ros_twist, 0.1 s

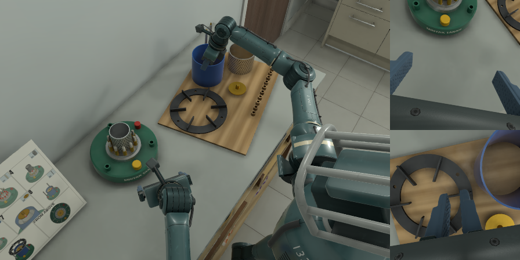R 357 -704 184, 31 -10 -95, -32 -95 -1, 15. L 462 -142 260, 27 -59 -76, -91 -42 1, 110. Base. Camera 358 297 1127, 2 -59 -81, -100 -6 2

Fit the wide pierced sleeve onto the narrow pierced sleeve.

right_twist: {linear: {x: -0.160, y: -0.179, z: -0.014}, angular: {x: -0.01, y: -0.04, z: -0.34}}
right_gripper: {position: 0.015}
left_twist: {linear: {x: 0.000, y: 0.000, z: 0.000}, angular: {x: 0.00, y: 0.00, z: 0.00}}
left_gripper: {position: 0.110}
cmd_vel: {linear: {x: 0.000, y: 0.000}, angular: {z: 0.00}}
